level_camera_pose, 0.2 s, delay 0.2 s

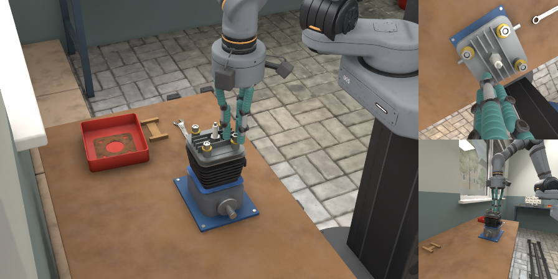R 53 654 880, 0 100 1, -56 -1 83, 21. Base. Camera 852, 0 61 80, 100 0 0
R513663470500600501444499583021 B500500500

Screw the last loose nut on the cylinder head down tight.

R513663470500600501401500511021
